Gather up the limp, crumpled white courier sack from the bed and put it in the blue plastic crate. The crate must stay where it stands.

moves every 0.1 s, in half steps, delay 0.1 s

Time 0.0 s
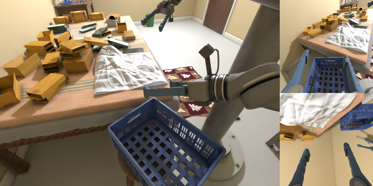C543 R517562462436547440571509431124e626499540 L518575336430545555570533563124e645552280

hold
Le498494490
Le495484475
Le491474461
R499502502502498501500 L498498499502498501500e494476466
R495506503506494502500 L495494493506494505500e508492494
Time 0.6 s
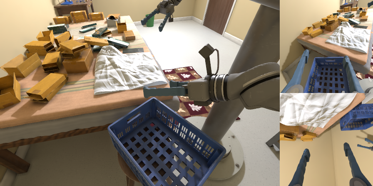C543 R517562462436547440571509431124e626499540 L518575336430545555570533563124e644549276

R491512505513486506500 L492486488510488510500e525510526
R485518506521478509500 L488478480517480517500
R481522508527472512500 L483472473521474522500
R475526511528468513500 L480470468524468525500
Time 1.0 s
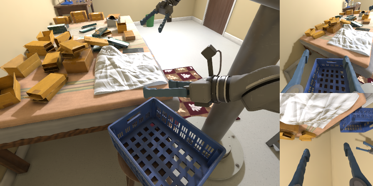C543 R516564463439550438576516437124e625502539 L517572334424537553564533569124e648551281

R474528512530466514500 L480468465524466527500
R476530514533466514500 L480466465526466529500
R476530514533466514500 L479464462526466529500
R474530512533466514500 L479464462527466527500e519516549
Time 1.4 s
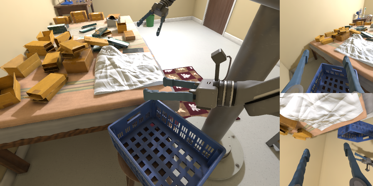C543 R512568465446556436584532457124e620508537 L513567329411518542545531584124e655554291

R474530512533464514500 L478462461527466527500e515528577
R474530512533464514500 L477462458527466527500e508544626
R476530514533464514500 L479464457528466523500e501546641
R476532514533466514500 L479464459531468513500e496530587
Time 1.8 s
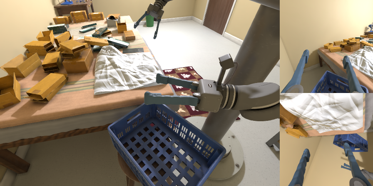C543 R508573467454563437588544481124e614513534 L510561323403499526525523594124e656560307

R477530512531468515500 L481464464535474505500e488500480
R478528511530470514500 L483468468535478498500e478468379
R481526510527472512500 L484476472535482492500e469456345
R480528512527472512500 L486480473536482488500e463456366
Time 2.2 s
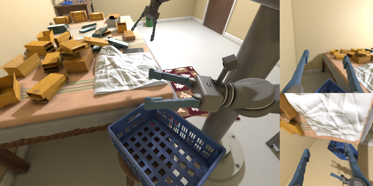C543 R504578469460570441585553505124e608517531 L507556317401493510510505599124e654557297

R480532512528470513500 L486478470538482485500e461468403
R477532512531468515500 L484476466540480483500
R478532511533466514500 L482474465542480483500
R480530512533466514500 L481474464542480483500
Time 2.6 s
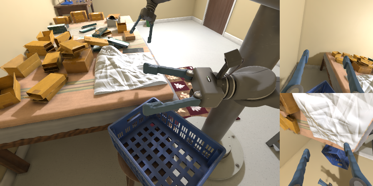C543 R501583471464576446578556528124e602519528 L504552312400499499499484599124e647553283

R481530510533464514500 L481472464542480483500
R481532510534464515500 L481472464542480483500
R481532510534464515500 L481470464542480483500
R480532512533466514500 L481470464544480484500
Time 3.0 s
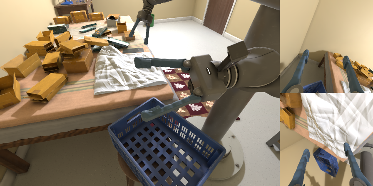C543 R498588473468582453565555552124e597521525 L501547306401510489486462591124e641553280

R480532512533466514500 L481470464544480484500
R483534512533466514500 L480472465543480486500
R481534510531466515500 L481472466541480485500
R483532512533466517500 L483476470537482486500
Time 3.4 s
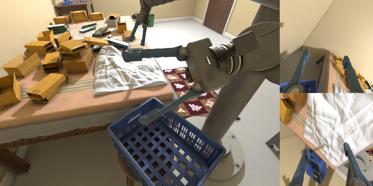C543 R494593474469588463549548573124e593523522 L498542300404521482473443577124e632556280

R481534510533466517500 L488478477530486489500
R483534512534466515500 L491486485519490492500
R481534510533466514500 L496492492
R481534510533466514500
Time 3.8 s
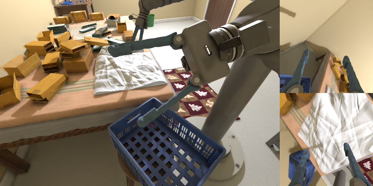C543 R491598476468591473529537588124e590525519 L496539296407530479464433565124e625558282

R481534510533466514500
R481534510533464514500
R481534510531464515500
R481532510531466515500
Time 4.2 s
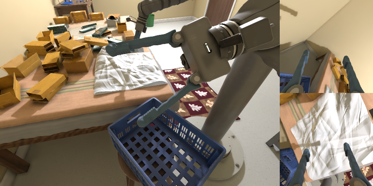C543 R488604478465592482508522597124e588527517 L496539296407531478463433564124e625558282

R482532509531466515500
R482528509528472513500
R488524508522476511500
R491516505515484507500
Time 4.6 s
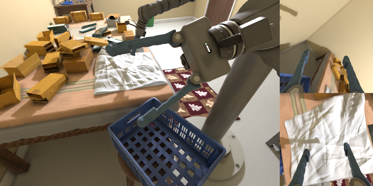C543 R485609479460591491489505599124e587529514 L496539296407531478463433564124e625558282

hold
hold
hold
R500502500
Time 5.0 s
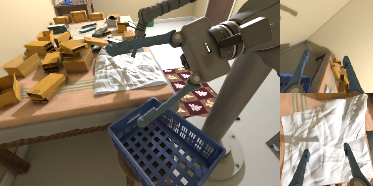C543 R485610480458591493484500599124e587530514 L496539296407531478463433564124e625558282

R494516501
R488536498
R477562497
R471582494
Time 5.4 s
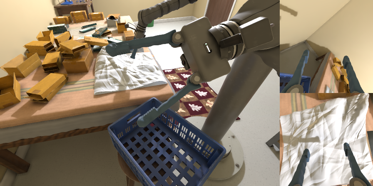C543 R483615480459591493484500599124e585532511 L496539296407531478463433564124e625558282

R467588493
R470584496
R477568497
R483556499
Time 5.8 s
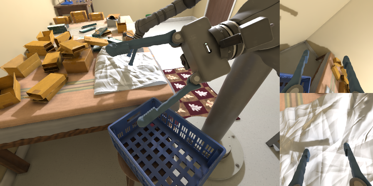C543 R478628479459591493484501599124e580537502 L496539296407531478463433564124e625558282

R488546498
R491542498
R493540499
R494536501
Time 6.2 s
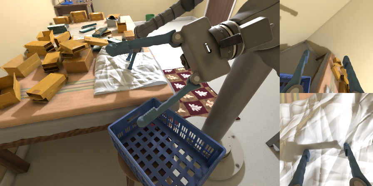C543 R476636478459591493484501599124e577540496 L496539296407531478463433564124e625558282

R496526499
hold
hold
hold
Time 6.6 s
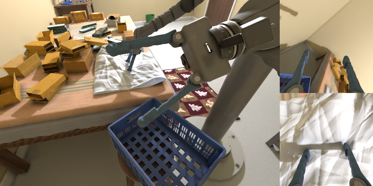C543 R476637478458591493484500599124e576540494 L496539296407531478463433564124e625558282

hold
R501512498500500500500
hold
R501512498500500500490
R501512498500500500490
R501512498500500500490
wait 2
R503514500500500500490
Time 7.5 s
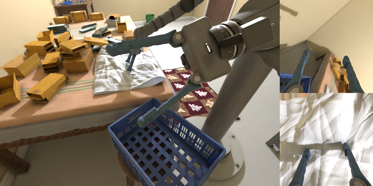C543 R476637478458591493484500599116e576540494 L496539296407531478463433564124e625558282

R503514500500500500490
R503516500500500500490
R503516500501500498490
R503516500501500498490
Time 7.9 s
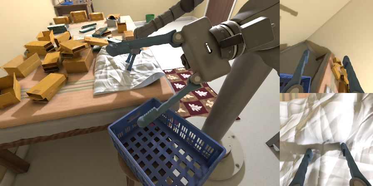C543 R475637478458590493484500599107e576540494 L496539296407531478463433564124e625558282

hold
R506516499500500500490
R504518501500500500490
R506518499500500500490
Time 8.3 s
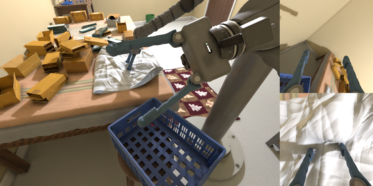C543 R475636478458590493484500599092e576540494 L496539296407531478463433564124e625558282

R506518499501500498490
R506518499501500498490
R506520499501500498490
R506520502501500498490
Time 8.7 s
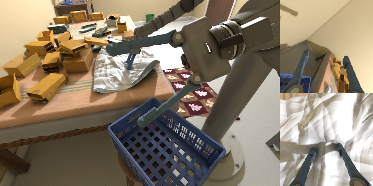C543 R475636478458590493484500599076e576540494 L496539295407531478463433564124e625558282

R505520504501500498490
R506520505501500498490
R506520502501500498490
R507520501501500498490
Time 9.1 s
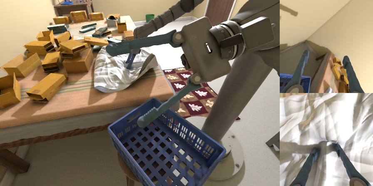C543 R475636478458590493484500599061e576540494 L496539296407531478463433564124e625558282

R508520499500500497490
R508520499500500497490
R508520499500500497490
R508520499501500498490
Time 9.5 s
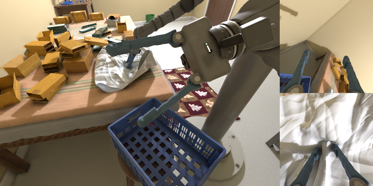C543 R475636479458590493484500599046e576540494 L496539296407531478463433564124e625558282

R508520499500500497490
R508520499500500497490
R508520499500500497490
R508520499500500497490
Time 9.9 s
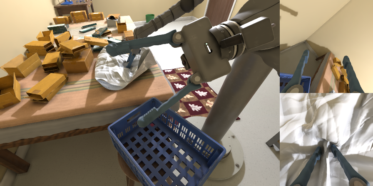C543 R475636478458590493484500599030e576540494 L496539296407531478463433564124e625558282

R508518499500500497490
R507518501500502497490
R507518501500502497490
R508516499500500500491
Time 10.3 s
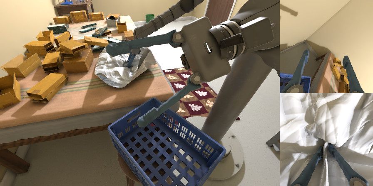C543 R475637479458590493484500599015e576540494 L496539296407531478463433564124e625558282

R507516498500500500493
R507516498498500499494
R507516498500500497495
hold
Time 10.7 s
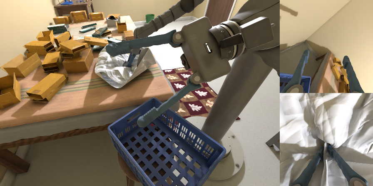C543 R475637479457590493484500599007e576540494 L496539296407531478463433564124e625558282

R507506495
R508490494
R509464489
R511432483498498499490
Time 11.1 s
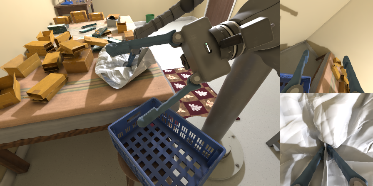C543 R476636478458591494484500599005e577540495 L496539296407531478463433564124e625558282

R508406481e518468556
R508394478
R507400479
R508418484500500500500
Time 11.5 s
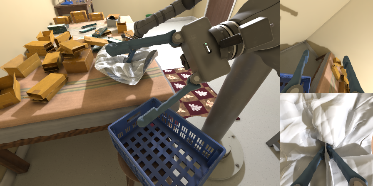C543 R477622475458591493484500599002e580535504 L496539296407531478463433564124e625558282

R506442489
hold
hold
hold
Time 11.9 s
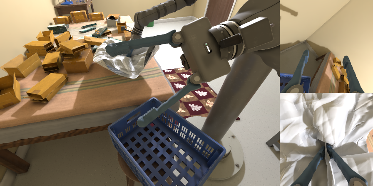C543 R478613473458591494484500599002e581533507 L496539296407531478463433564124e625558282

R500498500
hold
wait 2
R501478496
R503454490500498500500
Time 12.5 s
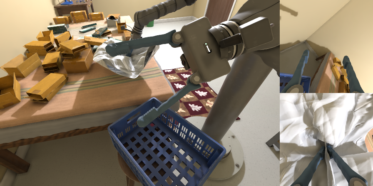C543 R478612473458591493484500599002e581533507 L496539296407531478463433564124e625558282

R509420476500496500500
R516400461498494499500
R527404432498494499500
R539420405500494500500
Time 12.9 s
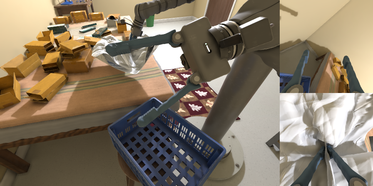C543 R480598468458590492482500598002e581528511 L496539296407531478463433564124e625558282

R548448379500488500500
R552468367500480500500
R555486364498478499500
R556494362498480499500
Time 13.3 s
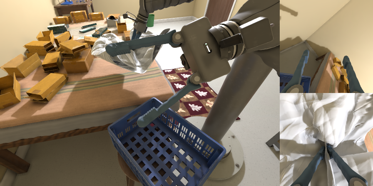C543 R488592448459590489474500596002e579530509 L496539296407531478463433564124e625558282

R556498362498482499500
R557500361500484500500e472524449
R557500361500484500500
R557500361500484500500
